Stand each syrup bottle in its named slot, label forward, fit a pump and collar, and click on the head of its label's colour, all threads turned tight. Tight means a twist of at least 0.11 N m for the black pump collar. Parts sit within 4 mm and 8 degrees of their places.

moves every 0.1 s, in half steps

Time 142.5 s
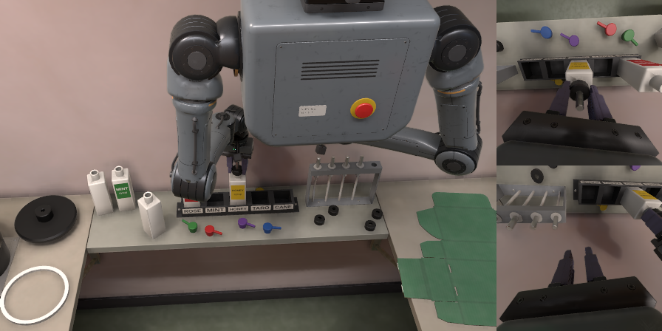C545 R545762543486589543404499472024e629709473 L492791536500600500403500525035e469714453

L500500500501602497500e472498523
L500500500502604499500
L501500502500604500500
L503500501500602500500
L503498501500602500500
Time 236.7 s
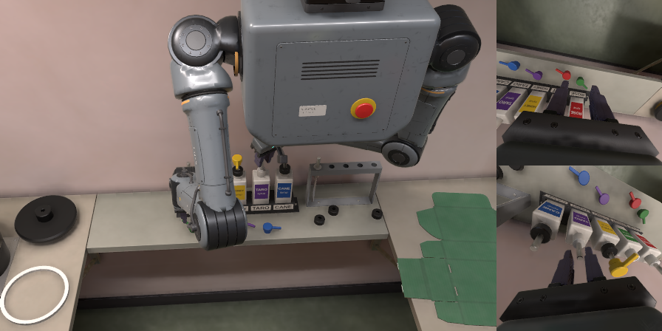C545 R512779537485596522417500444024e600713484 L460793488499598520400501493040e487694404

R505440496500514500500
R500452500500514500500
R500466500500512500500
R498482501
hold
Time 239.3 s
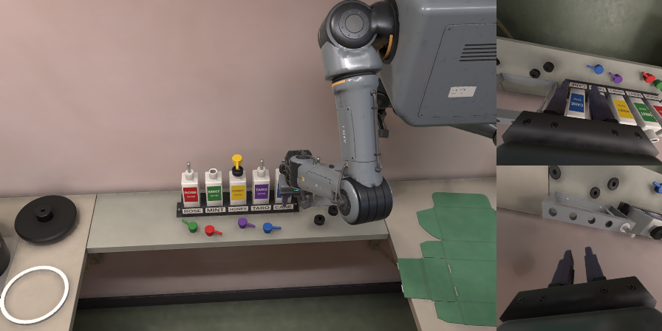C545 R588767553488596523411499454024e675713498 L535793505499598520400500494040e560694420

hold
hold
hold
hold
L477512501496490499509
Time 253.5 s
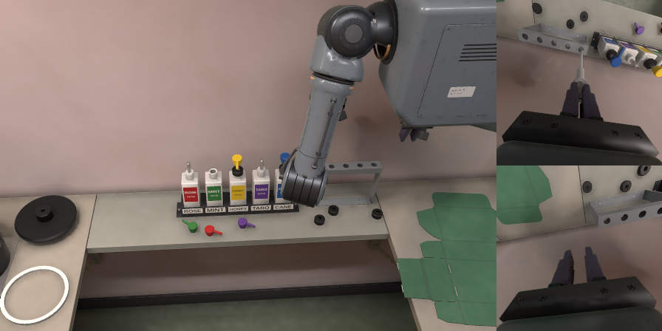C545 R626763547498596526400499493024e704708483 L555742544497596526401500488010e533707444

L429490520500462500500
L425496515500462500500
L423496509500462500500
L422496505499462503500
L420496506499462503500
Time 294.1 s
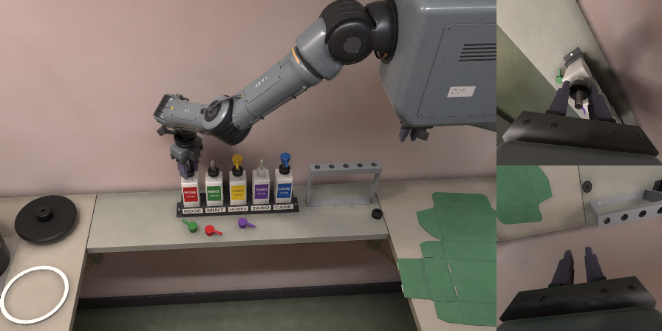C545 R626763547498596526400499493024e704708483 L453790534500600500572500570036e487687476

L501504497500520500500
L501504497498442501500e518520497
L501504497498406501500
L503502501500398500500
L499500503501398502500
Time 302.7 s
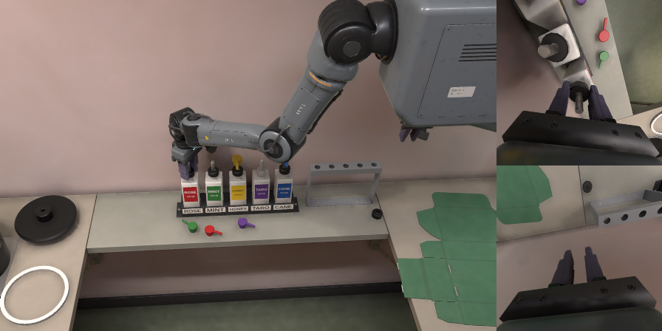C545 R626763547498596526400499493024e704708483 L453792533501600500439500420036e521709483

L499500498501612502500
L498500501500610500500
L497500499500610500500
L497500499501612502500
L499500498500614500500
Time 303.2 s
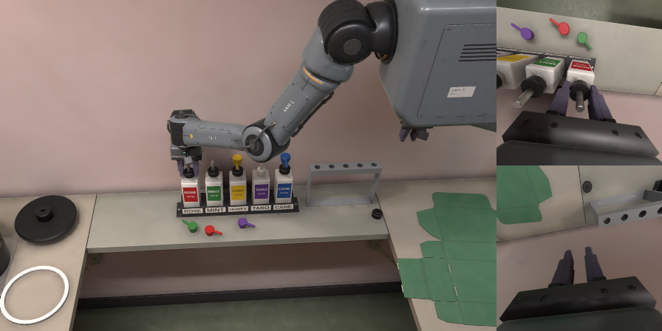C545 R626763547498596526400499493024e704708483 L453792534500600500401500510036e510705479

L499500498500614500500
L497500499500614500500
L499500498500614500490
L500500500500616500490
L499500498500614500490
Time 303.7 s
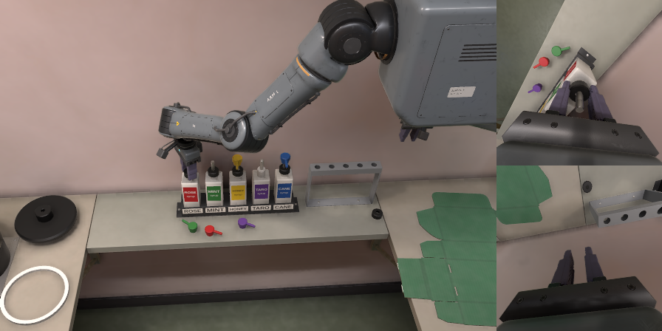C545 R626763547498596526400499493024e704708483 L453792534500600500459500591036e497696476

L499500498500612500490e466472500
L502500499499614498500
L502500499499612498490
L501500497499612498490
L501500497500604500490e478478503
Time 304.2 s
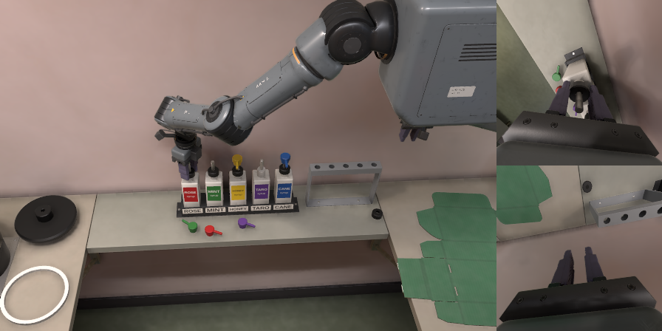C545 R626763548498596526400499493024e704708483 L453792534500600500558500582036e488688477

L501500497500566500490
L501500496500526500500
hold
hold
L499500498498502501500
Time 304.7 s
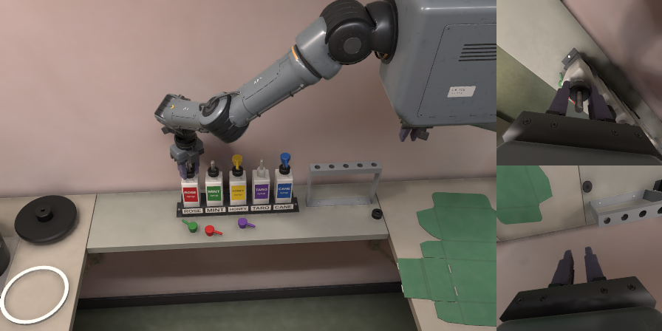C545 R626763548498596526400499493024e704708483 L453792534500600500579500562036e487687477

hold
hold
L499500498500502500513
hold
hold
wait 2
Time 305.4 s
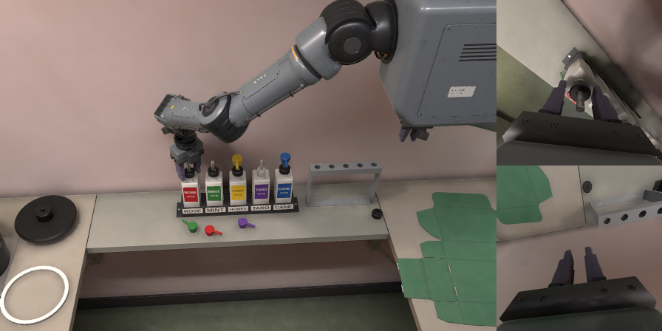C545 R626763547498596526400499493024e704708483 L453792533500600500579500561049e487687477

hold
L500480500
L500448500
L509436481
L532450448e492484419
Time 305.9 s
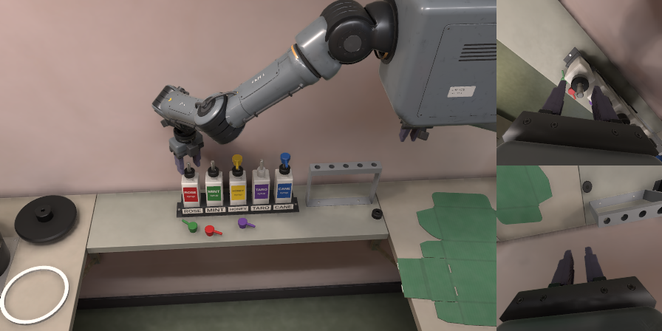C545 R626763548497596526400499493024e704708483 L454783532500600500579500561049e484683471

L558472423497498499500e505490402
L573484423499494498500e517492405
L575490437500484500500e527498416
L575494445500472500500e535506429
L575498450499466498500e539510436
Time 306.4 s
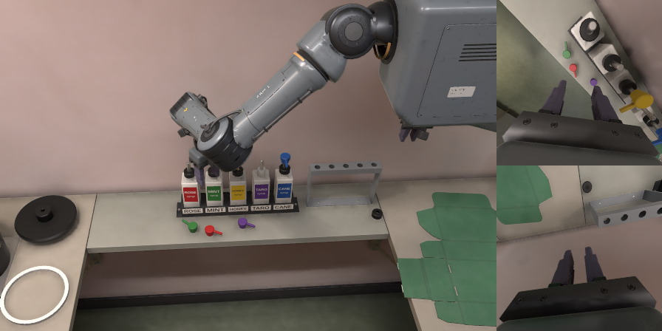C545 R626763547498597526400499493024e703708483 L472778514500600500571500570049e489682447

L573498450499464498500e544512440
L573500452500464500500
L574504456500464500500
L575508458500464500500
L575510458500464500500
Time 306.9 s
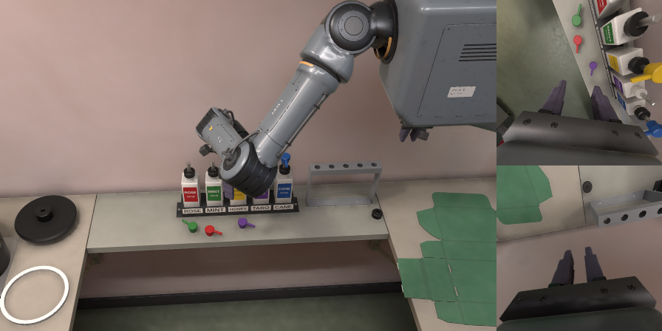C545 R626763547498596526400499493024e704708483 L492778501500600500543500590049e502685431

L570516462500466500500
L558526470500470500500e558512465
L540524479499478498500
hold
L502502499500498500500
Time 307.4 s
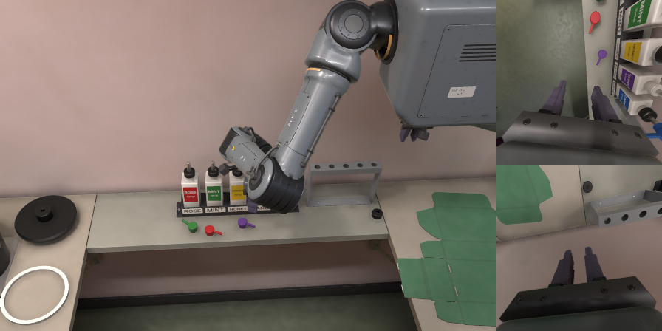C545 R627763547498596526400499493024e704708483 L506783494500600500521500598049e514687423

hold
hold
hold
B500501500
B501506502
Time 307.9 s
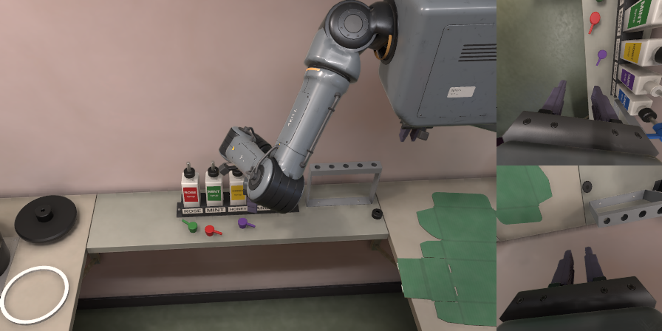C545 R626763547498596526400499493024e703708483 L505783494500600500521500598049e514687423

B504516507
L496498499 B507528512
B509539516
B510547519
B512554522
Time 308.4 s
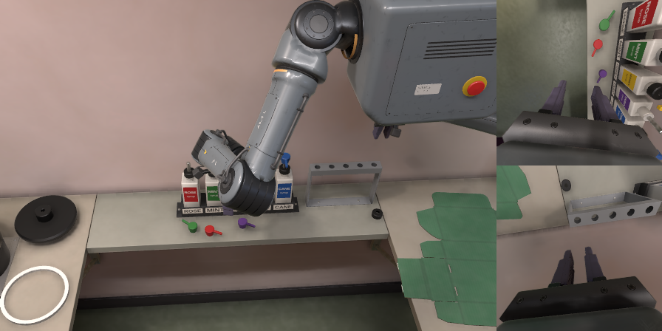C545 R602763551496596526401499487024e686708490 L484783491500600500516500599049e500687421

B513559524
B513562525
B513563526
B513561525
B513558524
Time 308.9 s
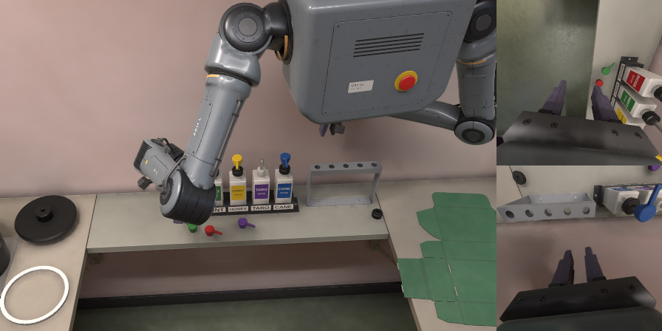C545 R559763554494596526402499478024e649708501 L448783482500600500506500600049e471687414

B512552522
B510544518
B508535514
B505525510
B503513506
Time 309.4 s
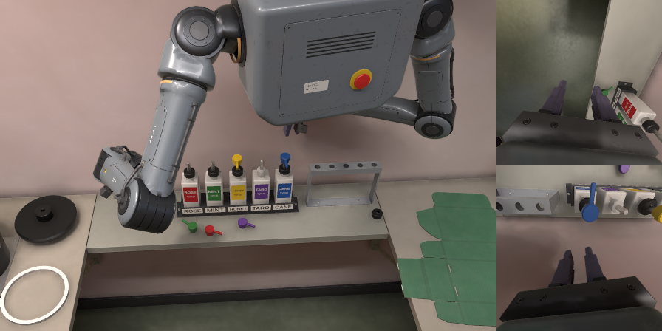C545 R534763553492596525404499472024e624708507 L427782476500600500500500600049e451687408

hold
hold
hold
hold
hold
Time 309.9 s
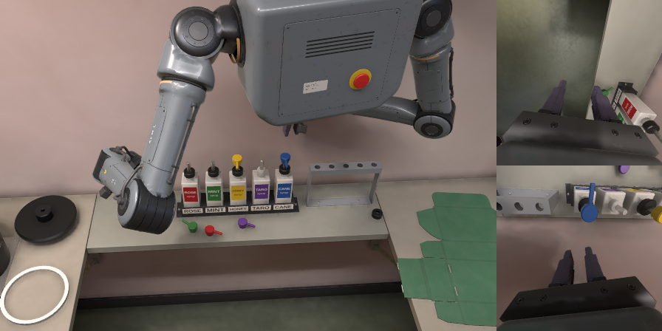C545 R534763553492596525404499472024e623708507 L427783476500600500500500600049e451687408

hold
L522506516501500502500
L544514533500498506500
L560530544500498508500
L563544550501496510500
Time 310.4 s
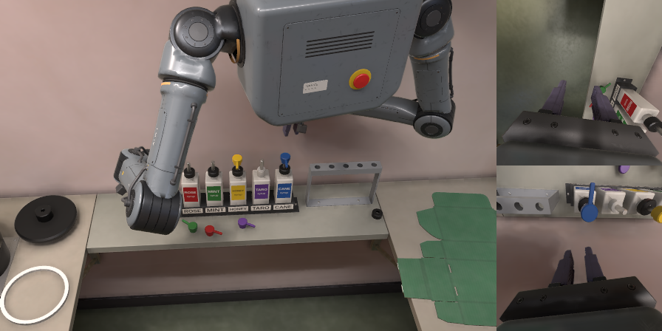C545 R534763553492596525404499472024e623708507 L437788483496600500499500600049e454690410

L566554551499496511500
L565556549499498511500
L563558548501498510500
L562560544502496512500
L562562544502496512500
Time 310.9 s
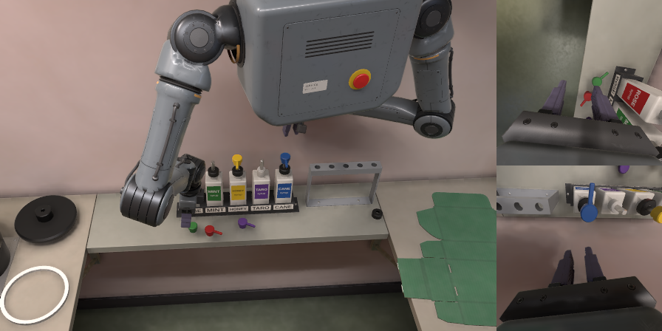C545 R534763553492596525404499472024e623708507 L455804496485599499496500600049e448697422

L560562544501498510500
L558564545500498508500
L557566541500496508500
L545560532500498508500
L530548522500498506500
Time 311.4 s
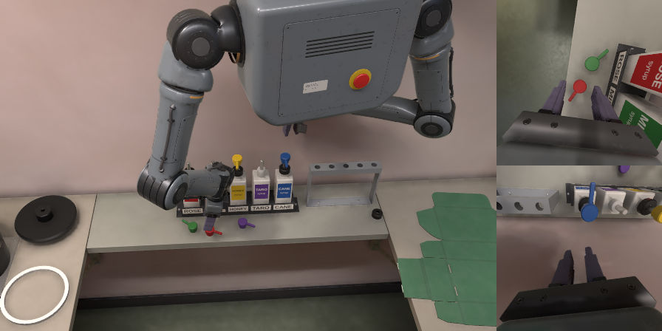C545 R534763554492596525404500472024e623708507 L468821507477597499494500600049e452708443

L514528510499498504500
hold
hold
hold
L501500502
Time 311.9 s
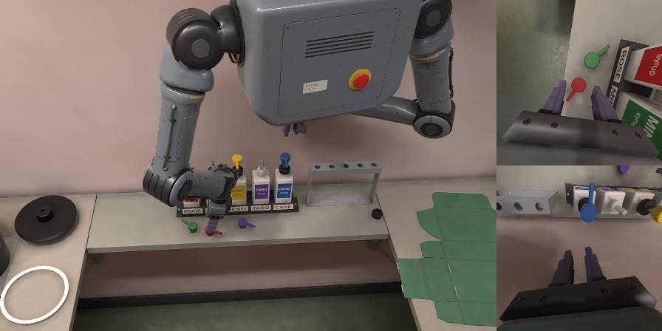C545 R534763553492596525404499472024e623708507 L470823508476597498493500600049e455710447

hold
R507496483498498501531 L498514501
R519492454497492499500 L493542498
R541500437495488497500 L493552498
R566516436493486498500 L494540500
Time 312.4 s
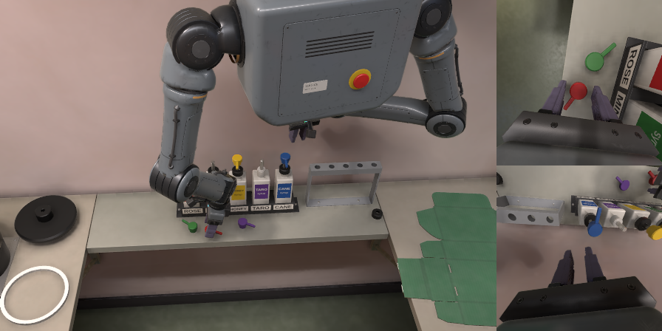C545 R541763544491597522406499466025e629706505 L468832508476597498493500600049e458712452

R580534440493484498500 L494522500502502499460
R586546453492484496500 L499510496499502498460
R586554465492484496500 L500502500500500500460
R585558470495484497500e533462429 L499500503500500500460
R589562475494484495500e533464458 L500500500500500500468
